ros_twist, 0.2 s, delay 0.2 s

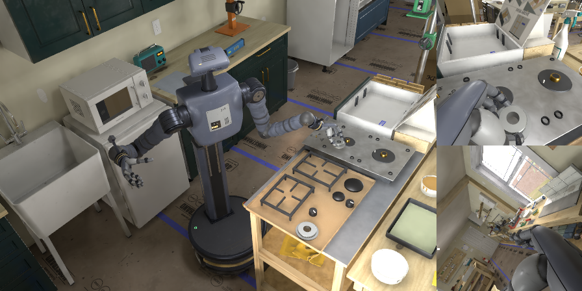R 327 -441 1260, 67 74 7, 74 -67 -1, 96, tips 15 -12 123, 21 106 124, 4 106 125, -13 107 122, -28 104 102. L 368 547 969, 58 16 -80, 27 -96 0, 30, tips 15 -17 124, 15 -79 126, 6 -45 62, -11 -43 56, -22 -41 51. Base. Camera 1506 -578 2269, -72 29 -63, 45 89 -11

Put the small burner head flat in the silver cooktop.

right_twist: {linear: {x: 0.000, y: 0.000, z: 0.000}, angular: {x: 0.00, y: 0.00, z: 0.00}}
right_gripper: {position: 0.096}
right_thumb: {thumb_x: 0.000, thumb_y: 0.000, thumb_z: 0.000}
right_index: {index_x: 0.000, index_y: 0.000, index_z: 0.000}
right_middle: {middle_x: 0.000, middle_y: 0.000, middle_z: 0.000}
right_ring: {ring_x: 0.000, ring_y: 0.000, ring_z: 0.000}
right_little: {little_x: 0.000, little_y: 0.000, little_z: 0.000}
left_twist: {linear: {x: -0.102, y: 0.115, z: -0.006}, angular: {x: -0.01, y: -0.01, z: 0.56}}
left_gripper: {position: 0.015}
left_thumb: {thumb_x: 0.000, thumb_y: 0.000, thumb_z: 0.000}
left_index: {index_x: 0.000, index_y: 0.000, index_z: 0.000}
left_middle: {middle_x: 0.000, middle_y: 0.000, middle_z: 0.000}
left_ring: {ring_x: 0.000, ring_y: 0.000, ring_z: 0.000}
left_little: {little_x: 0.000, little_y: 0.000, little_z: 0.000}
cmd_vel: {linear: {x: 0.000, y: 0.000}, angular: {z: 0.00}}
